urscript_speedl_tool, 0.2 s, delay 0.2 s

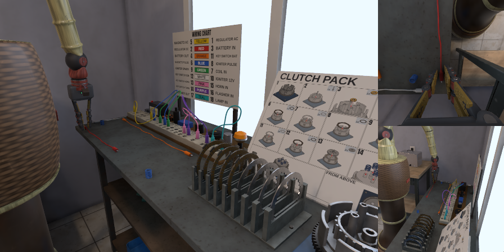R -475 304 989, -7 99 8, -76 -1 -65, 20. Camera 330, -1 31 95, 100 3 0

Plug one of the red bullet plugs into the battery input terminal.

speedl(in_tool([0.002, 0.002, 0.003, 0.02, 0.00, -0.01]), a=5)
rq_move(254)
